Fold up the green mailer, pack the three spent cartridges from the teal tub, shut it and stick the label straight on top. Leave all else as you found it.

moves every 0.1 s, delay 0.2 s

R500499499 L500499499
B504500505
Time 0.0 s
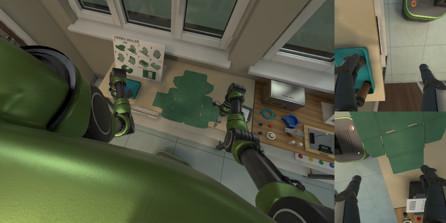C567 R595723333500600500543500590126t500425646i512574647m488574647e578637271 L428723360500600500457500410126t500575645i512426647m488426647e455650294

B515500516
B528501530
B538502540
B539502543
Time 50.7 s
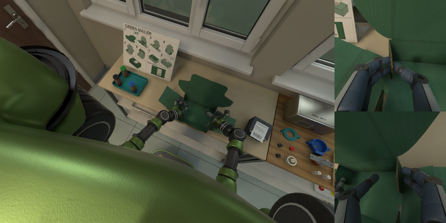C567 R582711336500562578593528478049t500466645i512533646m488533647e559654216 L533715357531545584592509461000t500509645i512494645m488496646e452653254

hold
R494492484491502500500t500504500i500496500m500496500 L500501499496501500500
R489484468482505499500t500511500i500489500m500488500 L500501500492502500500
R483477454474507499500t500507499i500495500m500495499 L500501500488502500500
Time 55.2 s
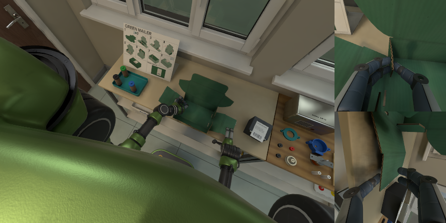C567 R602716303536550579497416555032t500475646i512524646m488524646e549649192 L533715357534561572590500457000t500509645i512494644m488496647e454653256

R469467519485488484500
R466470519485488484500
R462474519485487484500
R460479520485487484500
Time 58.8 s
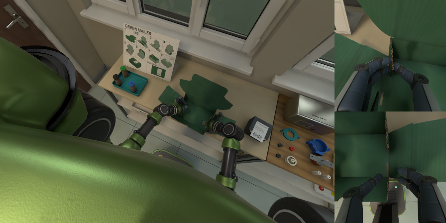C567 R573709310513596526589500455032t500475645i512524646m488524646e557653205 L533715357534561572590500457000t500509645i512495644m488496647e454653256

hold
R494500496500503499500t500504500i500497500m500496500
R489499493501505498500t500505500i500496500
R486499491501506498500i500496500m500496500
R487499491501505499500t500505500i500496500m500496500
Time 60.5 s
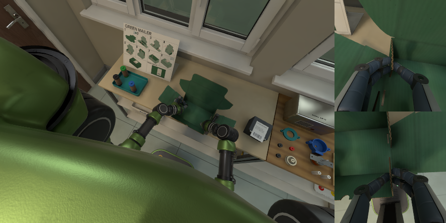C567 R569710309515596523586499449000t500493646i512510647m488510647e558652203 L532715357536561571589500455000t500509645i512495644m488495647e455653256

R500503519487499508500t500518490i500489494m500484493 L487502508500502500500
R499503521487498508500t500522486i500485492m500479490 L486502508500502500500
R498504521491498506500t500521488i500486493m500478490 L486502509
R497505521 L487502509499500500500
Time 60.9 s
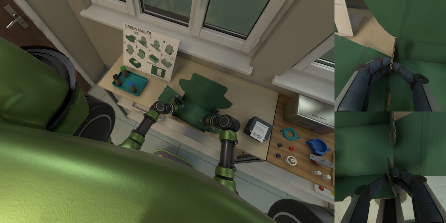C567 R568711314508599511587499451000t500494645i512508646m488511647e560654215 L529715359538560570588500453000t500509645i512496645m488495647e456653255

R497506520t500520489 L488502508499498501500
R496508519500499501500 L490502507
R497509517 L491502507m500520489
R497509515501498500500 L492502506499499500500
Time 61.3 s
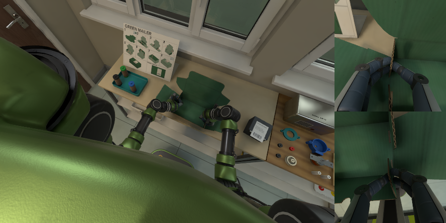C567 R568712320502600502588499452000t500495644i512508645m488511646e563654226 L525715362539560570588500452000t500509645i512495645m488495647e457653256

R497507510501499500500 L494502505
hold
R498504502
hold
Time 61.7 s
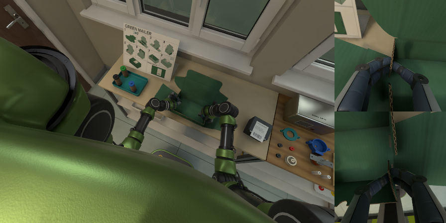C567 R567713325502600502589499454000t500495644i512508646m488511646e564654232 L522715364537560571588500453000t500509645i512495645m488495647e458653256

hold
R502503499501500500500 L502503497500499500500
R506503498501499500500 L504503495500498500500
R509503497501498500500 L506504493500497500500
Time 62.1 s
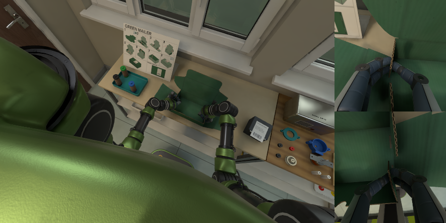C567 R567714326502600502589499454000t500495644i512508646m488511646e564654232 L522715365537560571588500453000t500509645i512495645m488495647e458653257

R510503497501498500500 L506504492500497500500
R508503498 L505504493504498500500
Rt500519489i500483492m500482492 L503504494509499500500
L501504495514500500500
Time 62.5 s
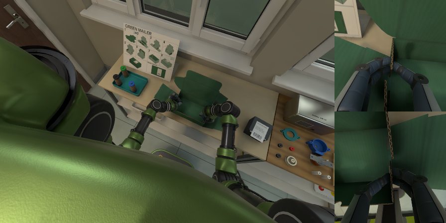C567 R570714325502600502590499456000t500495644i512510646m488508646e565653232 L524715363535559572590501456000t500509645i512495645m488495647e457653255

L500504496516501501500
L500504497512501501500
L500503498
Lt500480490i500517491m500518491
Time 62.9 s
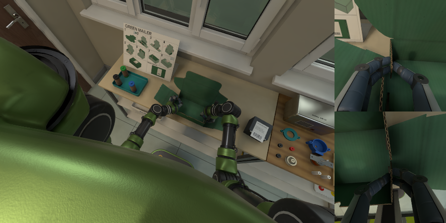C567 R570714325502600502590500456000t500495644i512510646m488508646e565653232 L524715362535548580590507456000t500509645i512494645m488496646e455653253

R501502499
Ri500482491m500483492
hold
Rt500510495i500490496m500491497
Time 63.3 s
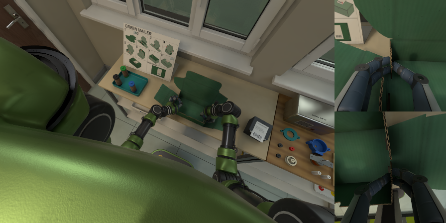C567 R570714325502600502590500456000t500495644i512510646m488508646e565653232 L524715362535547581590509456000t500509645i512494646m488496646e455653253

Rt500501500i500499500m500499500
Rt500499500i500502500m500501500
Rt500498500i500503500m500503500
Rt500497500i500504500m500504500 Li500518490m500517491
Rt500490500i500508500m500508500
Rt500481500i500515500m500516500
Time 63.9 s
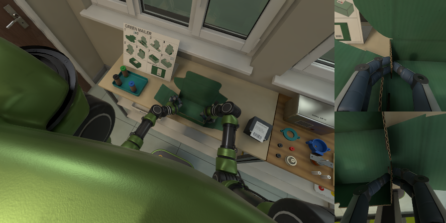C567 R571714325502600503590500456002t500492645i512513647m488510646e565653232 L524715362535547581590509456000t500509645i512494646m488496646e455653253

Rt500477501i500519500m500520501
Ri500514500
Rm500509500
hold
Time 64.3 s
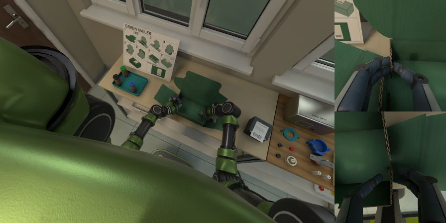C567 R571715325502600503590500456039t500472645i512529647m488527647e565654232 L524715362535547581590509456000t500509645i512494646m488496646e455653253

hold
Rt500499500
hold
R500492499
R500479499
R500466499 Li500519490m500516492
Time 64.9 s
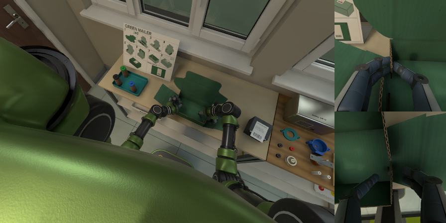C567 R571715325502600503590500456050t500466646i512533647m488533646e565653232 L524715362535547581590509456000t500509645i512494646m488496646e455653253

R501459498500501501500
R508463493499508504500
R521473484497521508500
R533485476496533513500
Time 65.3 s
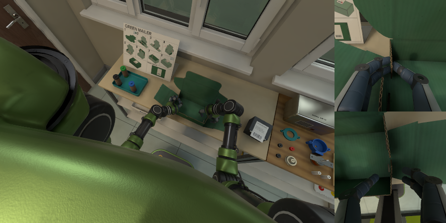C567 R571706325502600503590500456050t500466646i512533647m488533646e565654231 L524715362535547581590509456000t500509645i512494646m488496646e455653253

R540494471495540516500
R541499469495543517500
R540501470495544516500
R539502471495544516500
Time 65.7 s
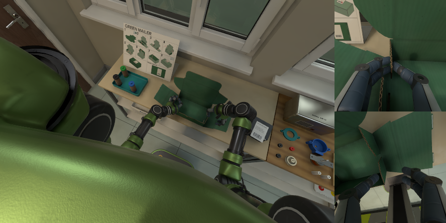C567 R579699319490600501573507432050t500466646i512533647m488533646e564654227 L524715362535547581590509456000t500509645i512494646m488496646e455653253

R539503473495544516500
R539505476495543517500
R539508478495543517500 Li500519489
R535513481495542518500
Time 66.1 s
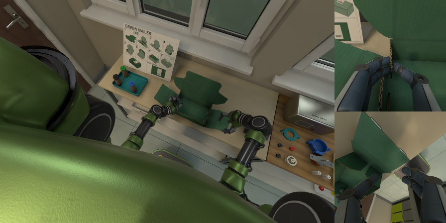C567 R591700309472596504530513406050t500466646i512533647m488533646e562654221 L524715362535547581589509456000t500509645i512494646m488496646e455653253

R529519485495542519500
R520519489496535516500
R511513494497523510500
hold
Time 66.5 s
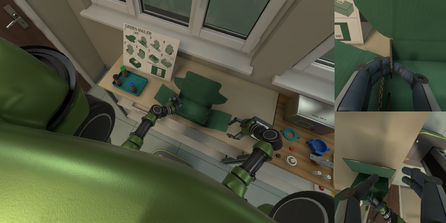C567 R603703303458589516481509402050t500466646i512533647m488533646e560654219 L524715362535547581589509456000t500509645i512494645m488496646e455653253

hold
hold
hold
R500511499 Li500520489m500515493
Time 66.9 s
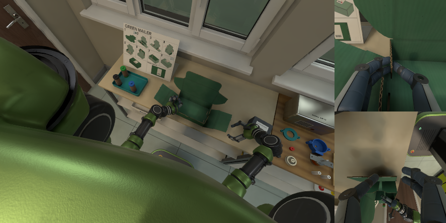C567 R606707302454586523461503408050t500466646i512533647m488533646e559654218 L524715362535547581589509456000t500509645i512494645m488496646e455653253

R500522499
R500531499
R498531500
R489518505
